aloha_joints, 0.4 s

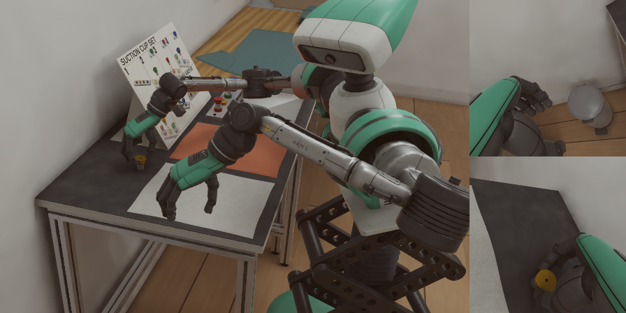R joints 72 50 -53 101 57 -70 23, 612 -182 34, -1 0 -100, 94 35 -1, 23, tips 15 27 124, 23 64 125, 6 65 125, -10 40 59, -21 40 53. L joints 3 105 32 127 88 -70 47, 479 276 192, 0 -1 -100, -100 1 0, 52, tips 15 -14 124, 21 -80 126, 4 -81 125, -12 -81 122, -27 -83 109. Torso joints 150. Base. Camera 489 1087 772, -9 -86 -50, -100 8 4
[0.052, 1.828, 0.556, 2.220, 1.533, -1.219, 0.819, 0.54, 0.015, -0.014, 0.124, 0.021, -0.080, 0.126, 0.004, -0.081, 0.125, -0.012, -0.081, 0.122, -0.027, -0.083, 0.109, 1.250, 0.864, -0.921, 1.769, 1.001, -1.226, 0.404, 0.24, 0.015, 0.027, 0.124, 0.023, 0.064, 0.125, 0.006, 0.065, 0.125, -0.010, 0.040, 0.059, -0.021, 0.040, 0.053, 0.150, 0.000, 0.000, 0.000]

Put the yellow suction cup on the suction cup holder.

[0.049, 1.827, 0.553, 2.222, 1.529, -1.216, 0.821, 0.55, 0.015, -0.014, 0.124, 0.021, -0.081, 0.126, 0.004, -0.081, 0.125, -0.012, -0.081, 0.122, -0.027, -0.083, 0.110, 1.335, 0.877, -0.906, 1.790, 1.052, -1.316, 0.421, 0.08, 0.015, 0.043, 0.120, 0.022, 0.056, 0.123, 0.006, 0.056, 0.122, -0.011, 0.042, 0.056, -0.022, 0.042, 0.051, 0.152, 0.000, 0.000, 0.000]
